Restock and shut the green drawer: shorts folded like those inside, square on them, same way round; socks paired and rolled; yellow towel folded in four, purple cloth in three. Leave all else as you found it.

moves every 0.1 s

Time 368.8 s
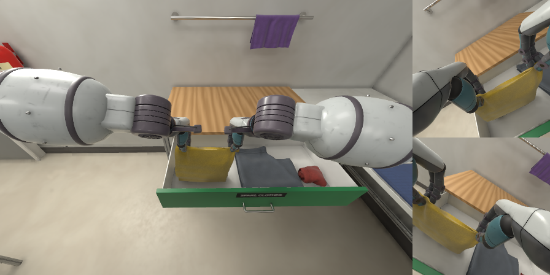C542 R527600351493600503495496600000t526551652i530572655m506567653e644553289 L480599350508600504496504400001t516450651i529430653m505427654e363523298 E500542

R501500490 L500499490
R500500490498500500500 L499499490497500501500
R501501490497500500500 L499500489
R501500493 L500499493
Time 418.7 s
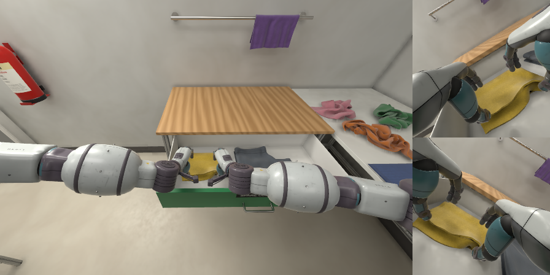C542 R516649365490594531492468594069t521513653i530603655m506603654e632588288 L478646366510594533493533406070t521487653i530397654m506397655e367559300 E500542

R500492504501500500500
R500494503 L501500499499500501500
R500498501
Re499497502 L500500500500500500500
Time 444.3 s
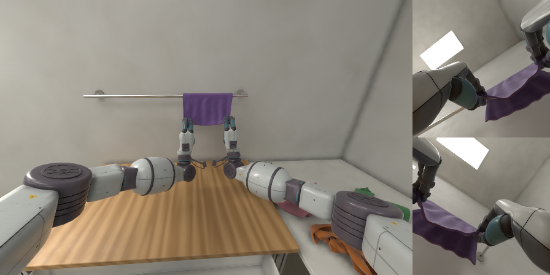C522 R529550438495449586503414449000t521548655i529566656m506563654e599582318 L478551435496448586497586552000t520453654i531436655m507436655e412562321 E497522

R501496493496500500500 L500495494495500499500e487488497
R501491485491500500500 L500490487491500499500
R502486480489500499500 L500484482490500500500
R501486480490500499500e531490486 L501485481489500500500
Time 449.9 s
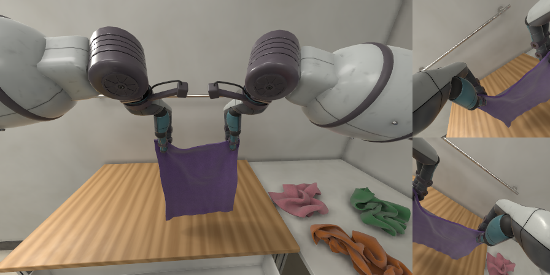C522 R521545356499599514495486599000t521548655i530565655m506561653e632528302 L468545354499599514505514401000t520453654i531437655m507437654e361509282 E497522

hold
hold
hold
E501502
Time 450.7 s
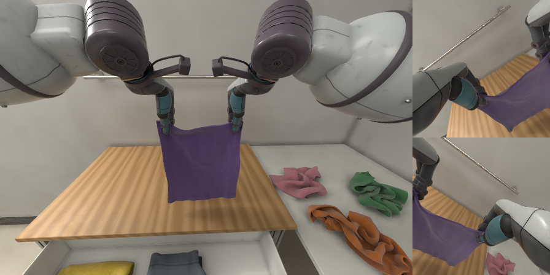C530 R524542357500599514497486599000t521548655i530565655m506561653e633525300 L471541355499599514503514401000t520453654i531437655m507437654e362506286 E498530

E509559
hold
hold
hold
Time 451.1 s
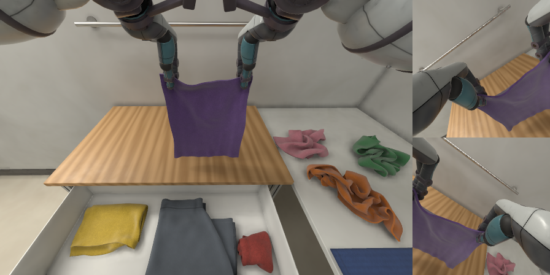C542 R528538358500599514500486599000t521548655i530565655m506561653e635521298 L475537358500599514500514401000t520453654i531437655m507437654e364502292 E500542

hold
hold
hold
hold
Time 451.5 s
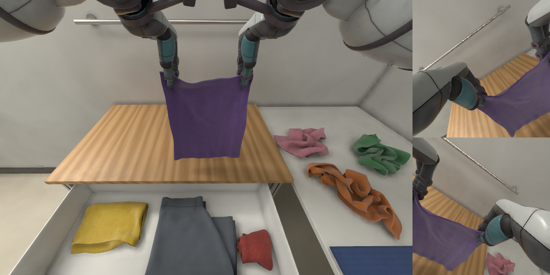C542 R528538358500599514500486599000t521548655i530565655m506561653e635521298 L475537358500599514500514401000t520453654i531437655m507437654e364502292 E500542

hold
hold
hold
hold
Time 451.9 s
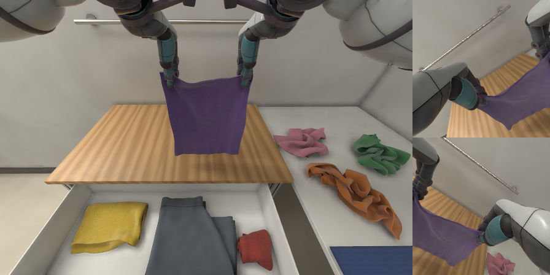C542 R528538358500599514500486599000t521548655i530565655m506561653e635521298 L475537358500599514500514401000t520453654i531437655m507437654e364502292 E500542

hold
hold
hold
hold
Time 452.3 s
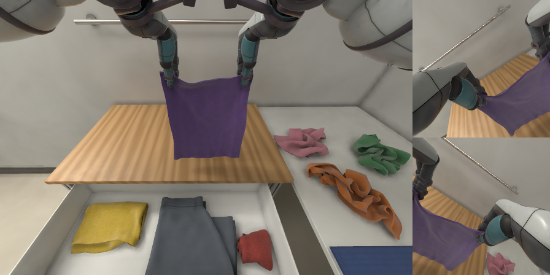C542 R528538358500599514500486599000t521548655i530565655m506561653e635521298 L475537358500599514500514401000t520453654i531437655m507437654e364502292 E500542

hold
hold
hold
hold
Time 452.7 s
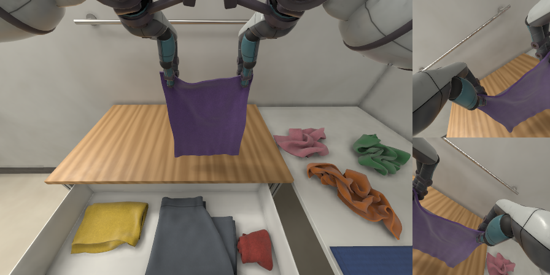C542 R528538358500599514500486599000t521548655i530565655m506561653e635521298 L475537358500599514500514401000t520453654i531437655m507437654e364502292 E500542

hold
hold
hold
hold
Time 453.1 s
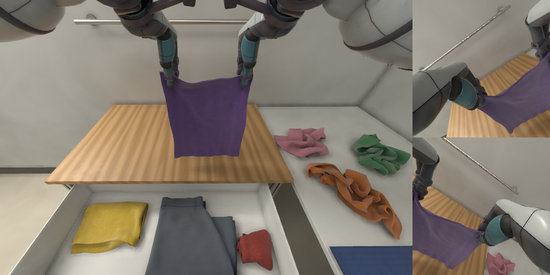C542 R528538358500599514500486599000t521548655i530565655m506561653e635521298 L475537358500599514500514401000t520454654i531437655m507437654e364502292 E500542

hold
hold
hold
hold
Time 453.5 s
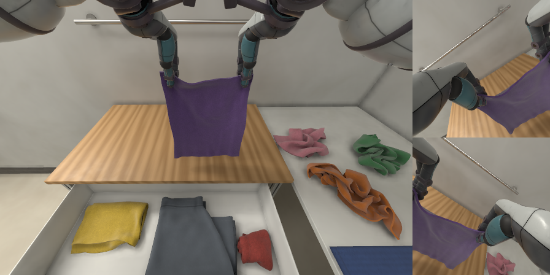C542 R528538358500599514500486599000t521548655i530565655m506561653e635521298 L475537358500599514500514401000t520454654i531437655m507437654e364502292 E500542

hold
hold
hold
hold
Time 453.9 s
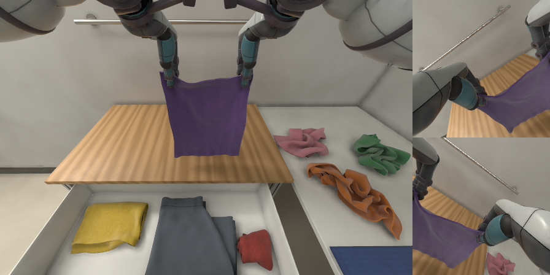C542 R528538358500599514500486599000t521548655i530565655m506561653e635521298 L475537358500599514500514401000t520454654i531437655m507437654e364502292 E500542

hold
hold
hold
hold
hold
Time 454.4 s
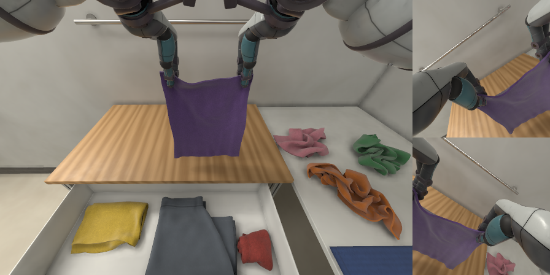C542 R528538358500599514500486599000t521548655i530565655m506561653e635521298 L475537358500599514500514401000t520453654i531437655m507437654e364502292 E500542

hold
hold
hold
hold
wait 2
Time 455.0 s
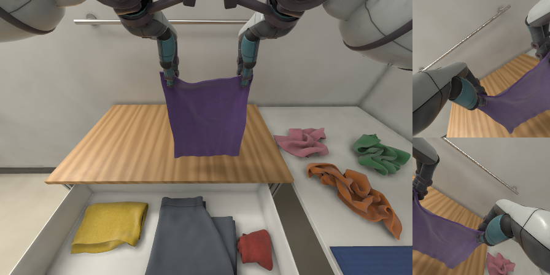C542 R528538358500599514500486599000t521548655i530565655m506561653e635521298 L475537358500599514500514401000t520453654i531437655m507437654e364502292 E500542

hold
hold
hold
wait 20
B499501500
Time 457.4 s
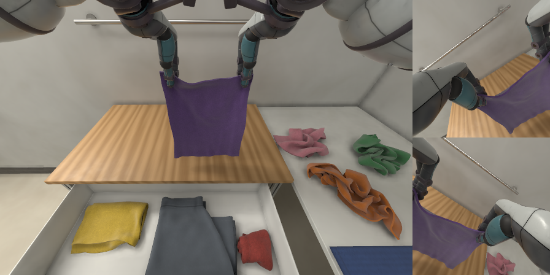C542 R528538358500599514500486599000t521548655i530565655m506561653e635521298 L475537358500599514500514401000t520453654i531437655m507437654e364502292 E500542

B497503500
B494506500
B490510500
B486514500
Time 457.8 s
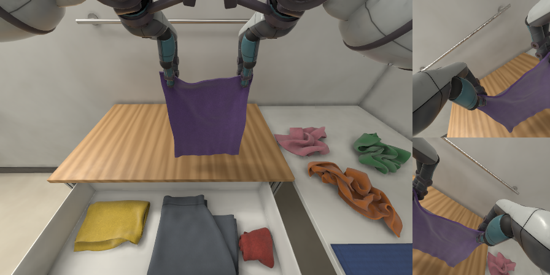C542 R528538358500599514500486599000t521548655i530565655m506561653e635521297 L475537358500599513500513401000t520453654i531437655m507437654e363502291 E500542

B483518500
B480521501
L499500499 B478524501
B475527501
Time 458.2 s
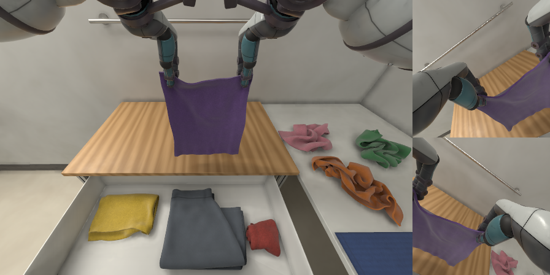C542 R528538358500599514500486599000t521548655i530565655m506561653e635521298 L475537358500599514500514401000t520453654i531437655m507437654e364502292 E500542

B472529500
B470531500
B468534500
B466536501
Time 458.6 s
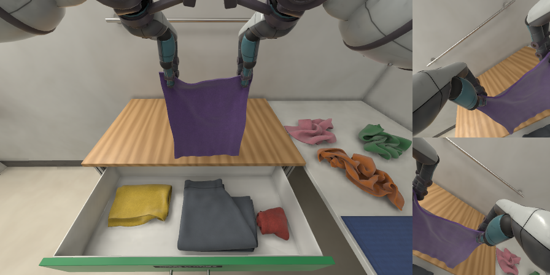C542 R528538358500599514500486599000t521548655i530565655m506561653e635521298 L475537358500599514500514401000t520453654i531437655m507437654e364502292 E500542

B464537501
B463538501
B463539500
B463539500
